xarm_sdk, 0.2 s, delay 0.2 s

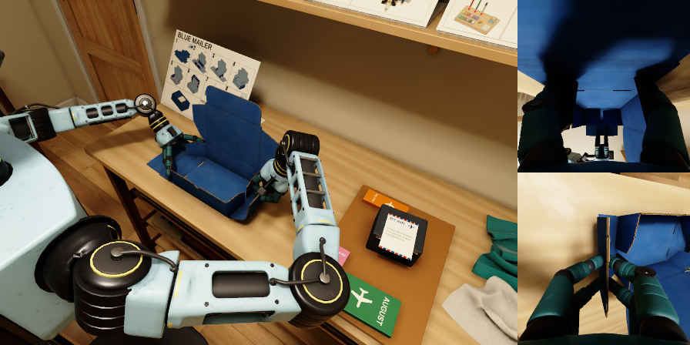R 494 -186 103, -1 37 -93, -1 93 37, 0, tips 19 -7 131, 19 8 131, -19 8 130, -19 -7 130. L 501 135 27, 1 -71 -71, 100 0 1, 112, tips 20 62 133, 19 -68 130, -19 -89 118, -19 90 116. Base. Camera 41 -485 743, 57 40 -72, 59 -81 2
right.set_servo_cartesian([494.0, -185.6, 102.8, 158.0, -0.4, -179.4])
right.set_gripper_position(0)
right.move_thumb(18.5, -6.6, 130.7)
right.move_index(18.6, 7.6, 130.9)
right.move_middle(-18.6, 7.6, 130.4)
right.move_ring(-18.6, -6.8, 130.2)
left.set_servo_cartesian([501.2, 134.6, 27.0, 179.3, 44.9, 89.5])
left.set_gripper_position(850)
left.move_thumb(19.7, 62.1, 133.1)
left.move_index(18.6, -68.2, 130.3)
left.move_middle(-18.6, -89.1, 118.1)
left.move_ring(-18.6, 90.1, 116.4)
base.move(0.0, 0.0, 0.0)

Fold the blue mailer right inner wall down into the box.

right.set_servo_cartesian([495.0, -113.3, 125.2, 184.7, -0.1, -179.5])
right.move_thumb(18.5, 1.2, 127.6)
right.move_index(18.6, -4.9, 124.7)
right.move_middle(-18.6, -4.2, 124.6)
right.move_ring(-18.6, 4.2, 125.2)
left.set_servo_cartesian([499.7, 133.3, 20.1, 180.9, 45.1, 90.4])
left.set_gripper_position(751)
left.move_thumb(21.5, 54.8, 135.3)
left.move_index(18.6, -65.6, 131.4)
left.move_middle(-18.6, -93.2, 114.0)
left.move_ring(-18.6, 90.1, 116.3)
base.move(-0.1, -0.1, 0.0)
